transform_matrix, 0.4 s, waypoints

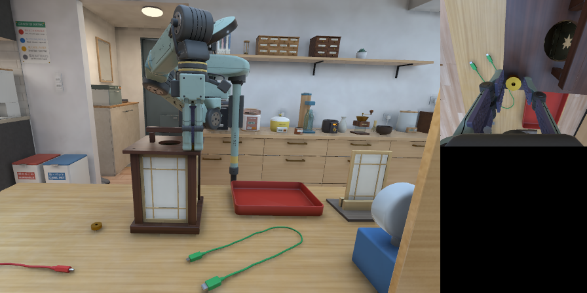R 814 66 1046, -1 0 -100, -98 -20 0, 33. Base. Camera 1322 183 1159, -97 -10 -24, -11 99 3
matrix: 0.204 -0.979 -0.005 0.814 -0.979 -0.204 0.002 0.066 -0.003 0.005 -1.000 1.046; gripper: 0.033
base: 0.000 0.000 0.000

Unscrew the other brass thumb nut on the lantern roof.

matrix: -0.255 -0.967 -0.002 0.815 -0.967 0.255 0.005 0.065 -0.004 0.003 -1.000 1.045; gripper: 0.019
